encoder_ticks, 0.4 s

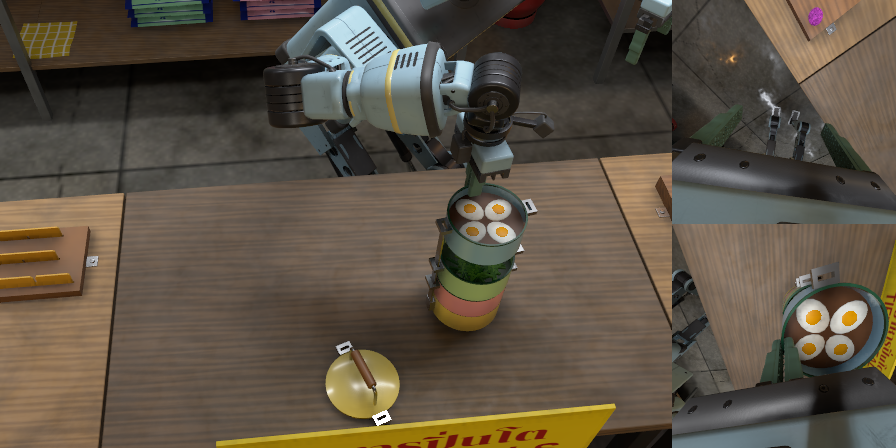R joints 8 127 52 91 123 -105 -26, 475 -377 261, 1 0 -100, 84 -54 1, 4. L joints 161 26 -90 83 120 -109 62, 505 130 272, 0 0 -100, 0 -100 0, 110. Torso joints 254. Camera 835 -1084 1151, -42 45 -79, 73 68 0
2142,3491,2643,3088,3452,858,1748,4,3879,2343,1029,2987,3413,813,2752,110,254

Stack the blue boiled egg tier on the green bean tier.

2133,3463,2627,3145,3427,899,1769,0,3879,2343,1029,2988,3413,813,2752,110,254
